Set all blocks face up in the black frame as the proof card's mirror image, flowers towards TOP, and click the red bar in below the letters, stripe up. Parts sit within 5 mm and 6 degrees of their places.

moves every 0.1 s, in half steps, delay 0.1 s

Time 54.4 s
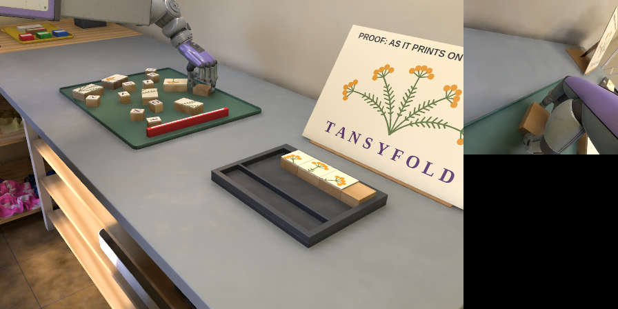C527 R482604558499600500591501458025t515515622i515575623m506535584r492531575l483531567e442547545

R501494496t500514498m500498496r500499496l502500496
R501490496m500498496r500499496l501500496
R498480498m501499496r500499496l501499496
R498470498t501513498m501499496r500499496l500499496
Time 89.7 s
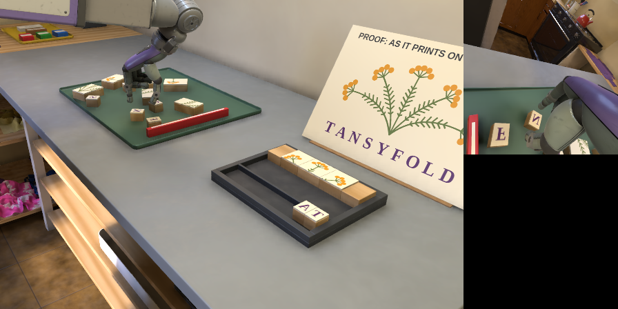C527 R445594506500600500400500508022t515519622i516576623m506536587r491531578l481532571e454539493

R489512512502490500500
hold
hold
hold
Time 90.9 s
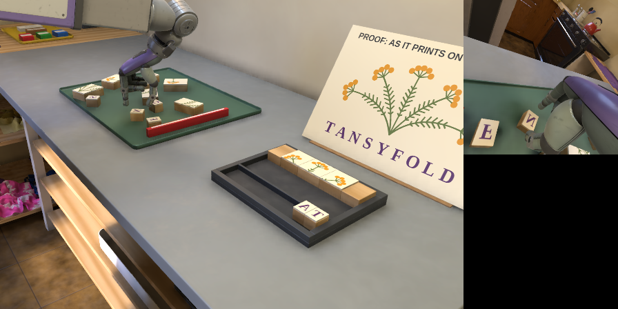C527 R443596508500600500400500502022t515519622i516576623m506536587r491531578l481532571e453541495

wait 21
R499510496
R499520494
R499524496
R498522498t500501500i500491500
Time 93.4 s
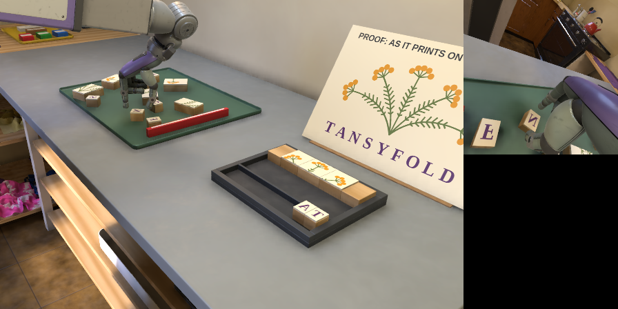C527 R443599508500600500400500502022t515519622i516576623m506536587r491531578l481532571e453544495

R498518498t500505499i500489499
R500512498t500508499
R500506498t500510500
Rt500502499i500496499m500500499r500500499l501500499
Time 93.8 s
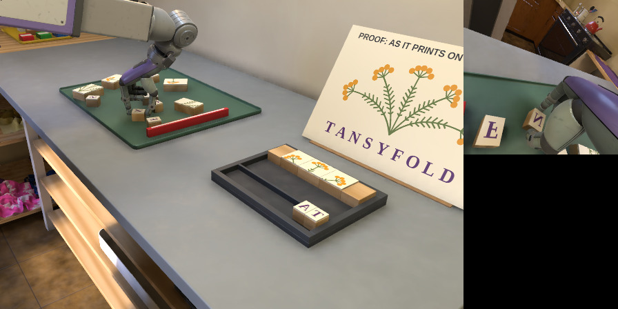C527 R443603508500600500400500502014t515523622i515567623m506536587r491531578l481532571e453546495

Rt501505498i501491498m500499496r500499496l501500497
Rt501508497i502486498m500498496l502499496
Rt501510497i502489498m500498496r500499496l502499496
Rm500498496r500499496l502500496
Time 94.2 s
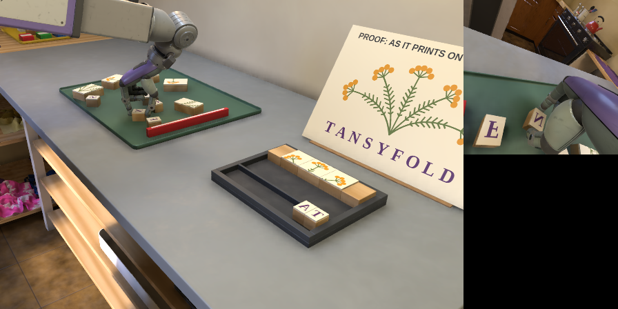C527 R443603507500600500400500502012t515523621i516564623m506535583r492530575l483531567e452546495

R500498498t501511498m500498496r500499496l502499496
R500496498m500499496r500499496l501499496
R500492498m500499496r500499496l501499496
R500482498t501512497m500499496r500499496l500500497
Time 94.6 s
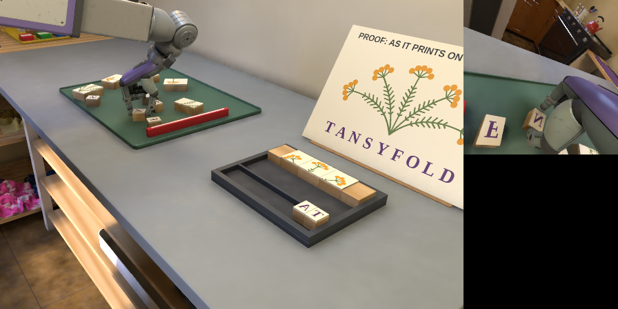C527 R443602507500600500400500502011t515522622i516564622m507533578r492529571l484530562e452546495

R500472498m500499496r500499496l500500497
R504464493500504500500m500499496r500499496
R509460486500508500500
R522462472500518500500m500500497r500500496l500501498
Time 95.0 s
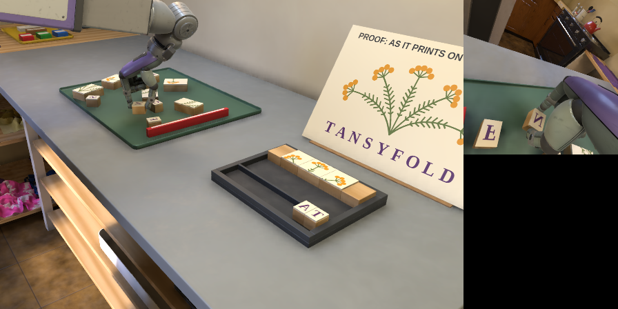C527 R444596506500600500400500505011t515522622i516564623m507532574r492528567l483530558e453540493

R536470454500530500500
R552474433500546500500m500500497
R568476416500558500500
R576484405500564500500t502512497m500500498r500501498
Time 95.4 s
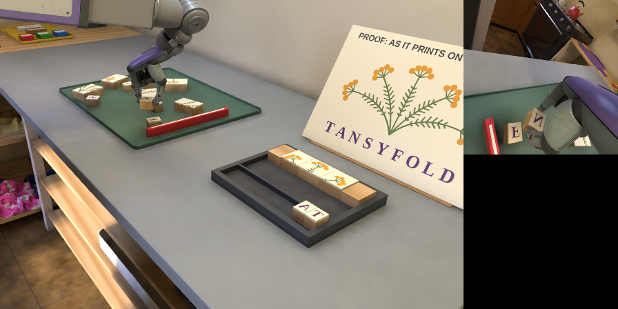C527 R454590494500600500406500535011t515522622i516564623m507532571r492528565l483531556e461535475

R582494400500568500500
R582500398498570500500
R582500398498570500500
R582500398498570498500
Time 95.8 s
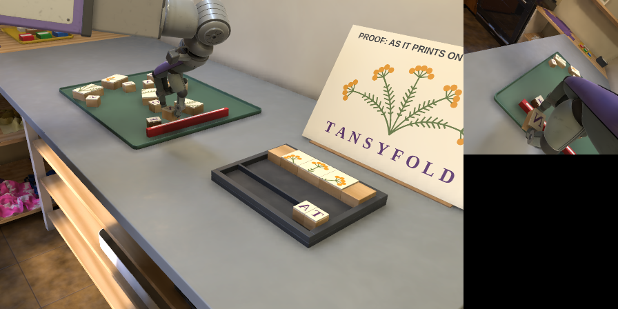C527 R471589473499600500434499575011t516522622i516564623m507532570r492529564l483531556e469535448

R582500398498570498500
R580500400498568498500
R582500398498570498500
R582500398498570498500
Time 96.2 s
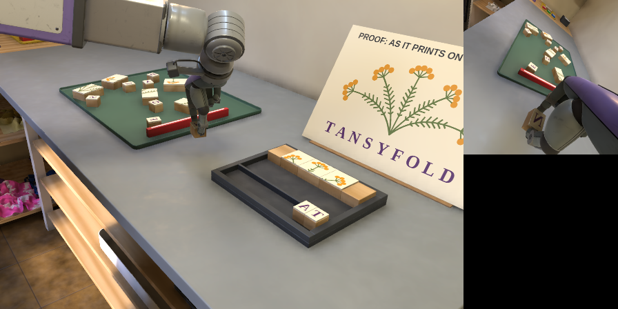C527 R488589452499600501479499598011t516522622i516564623m507532570r492529564l483531556e474535424

R582500400498568498500
R582500400498568498500
R582500398498570498500
R582500400498570498500
